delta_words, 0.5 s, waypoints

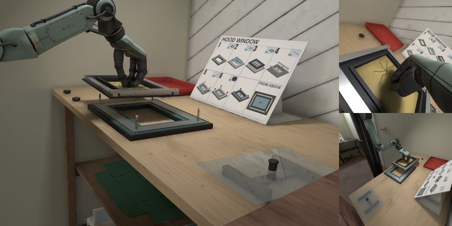R -135 185 1073, 0 100 0, 68 0 73, 5, tips 20 45 149, 27 69 150, 6 68 150, -16 63 145. Base. Camera 283, 1 26 97, 100 -5 0

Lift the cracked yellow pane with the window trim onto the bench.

R left 60 up 4 away 85 tipaway 1 ccw 1 close 5t503518494i499487495m501493496r500501500 B500500500
